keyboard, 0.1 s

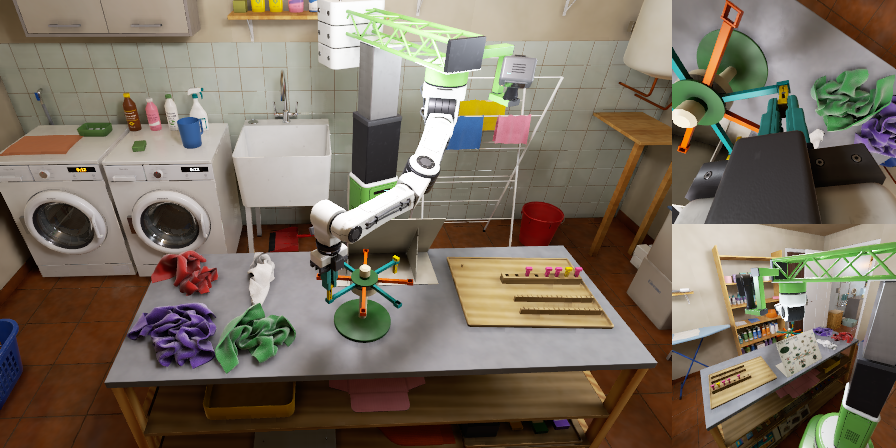R -15 826 921, 0 100 0, -76 0 -65, 11. Base. Camera 1074, 0 56 83, 100 0 0

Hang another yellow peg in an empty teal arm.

> f7 x11
